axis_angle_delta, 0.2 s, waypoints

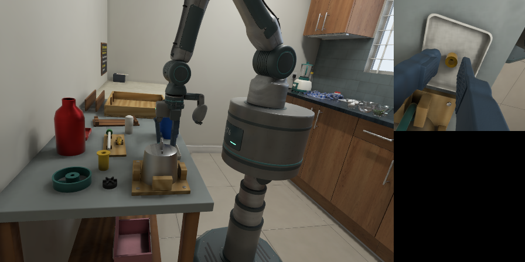R 430 49 861, 0 0 -100, -100 8 0, 27. Base. Camera 633 806 1171, -35 -89 -31, -94 33 12

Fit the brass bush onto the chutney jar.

position: 0.0 0.0 -2.4; rotation: -0.62 -0.72 0.32 0.1
base: 0.0 -0.1 0.0
